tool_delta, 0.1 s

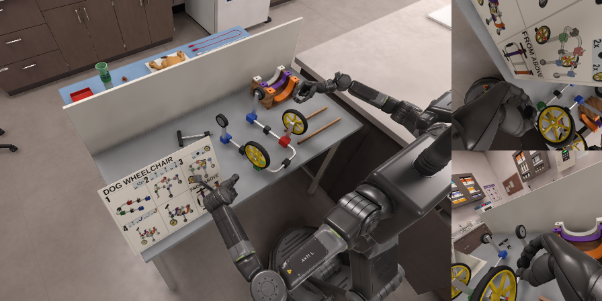R 381 962 1024, -67 47 -58, -68 -8 73, 19, tips 14 28 124, 23 63 126, 6 62 125, -10 43 56, -22 42 51. L 66 986 583, 57 21 80, 32 -95 2, 21, tips 15 -28 124, 23 -64 125, 7 -65 125, -10 -43 56, -22 -42 51. Base. Camera 1179, 3 81 59, 100 -3 0

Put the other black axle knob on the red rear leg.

R497494507500509499485t502514496i498488496m500496498r499500500l500500500 L491503515492499483484t501490497i499505499m500506498r500500500l500500500 B500500500
